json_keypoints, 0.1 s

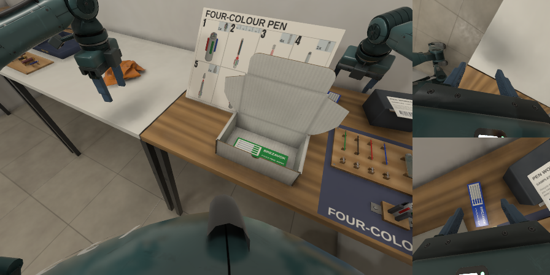R 674 -413 864, 35 -23 -91, -55 -83 0, 85. L 538 305 893, -1 0 -100, 100 -10 -1, 68. Base. Camera 107 6 1201, 66 5 -75, 8 -100 0
{"right": {"points": [631.6, -385.5, 972.9, 702.7, -369.5, 864.0, 644.9, -457.1, 864.0]}, "left": {"points": [538.7, 304.9, 1013.4, 581.7, 300.9, 893.2, 494.4, 309.4, 893.7]}, "base": [0.0, 0.0, 0.000]}

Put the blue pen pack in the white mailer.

{"right": {"points": [632.0, -385.3, 965.7, 703.2, -369.2, 857.0, 645.4, -456.9, 856.8]}, "left": {"points": [538.7, 304.9, 1013.4, 581.7, 300.9, 893.2, 494.3, 309.4, 893.7]}, "base": [-0.1, 0.0, 0.000]}
